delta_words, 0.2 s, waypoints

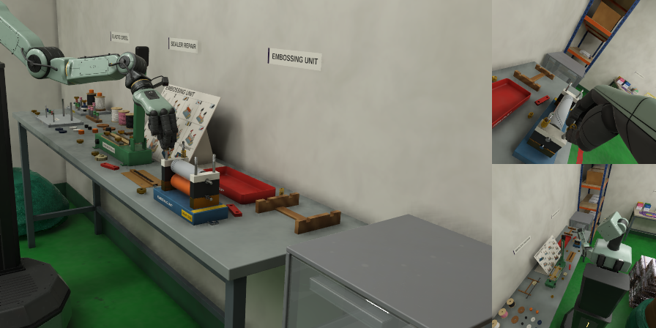R -221 356 1506, 14 99 -7, 55 -14 -82, 4, tips 19 44 148, 30 67 150, 8 66 150, -13 52 67. Base. Camera 534, 1 26 96, 100 -3 0

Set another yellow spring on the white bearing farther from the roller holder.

R right 1 close 4t501512496i499494498m500494497r500500500
